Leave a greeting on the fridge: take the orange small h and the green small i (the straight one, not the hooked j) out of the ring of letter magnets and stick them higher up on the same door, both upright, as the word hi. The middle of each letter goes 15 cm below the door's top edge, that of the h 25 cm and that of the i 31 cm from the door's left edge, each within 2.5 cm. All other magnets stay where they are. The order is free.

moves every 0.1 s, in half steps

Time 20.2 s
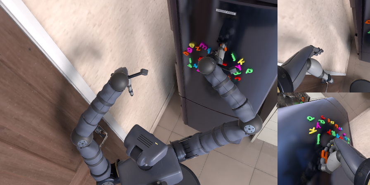C561 R558747429548502588500600498014t517525606i517565608m506543571r490541563l478539557e571765339 L443742389500600500528500404096t515512623i521394624m504394625r487393622l472396602e394738328

R492476506506500511500
R493480507506502508500
R493484507504500507500
R496490504
hold
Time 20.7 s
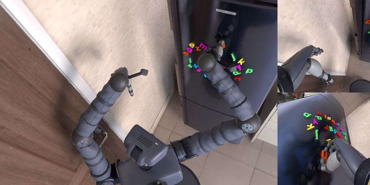C561 R556743430548502588493600502014t517525606i517565608m506543571r490541563l478539557e569762339 L443742389500600500528500404096t515512623i521394624m504394625r487393622l472396602e394738328

hold
hold
R500492503501502501500
R499484504503502503500
R494476506503500506500
R492470509504500507500
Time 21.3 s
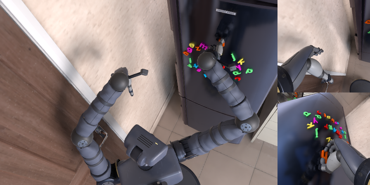C561 R555739430548502588490599503014t517525606i517565608m506543571r490541563l478539557e567760339 L443742389500600500528500404096t515512623i521394624m504394625r487393622l472396602e394738328

R490466510504500507500
R490462510
R490462510501500501500
R490462510
R490462510501502501500
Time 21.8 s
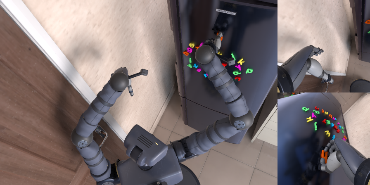C561 R552729432549502587487599505014t517525606i517565608m506543571r490541563l478539557e560754341 L443742389500600500528500404096t515512623i521394624m504394625r487393622l472396602e394738328

R490462510
R490462510
R487458510
R485458513
R483462514e472484520
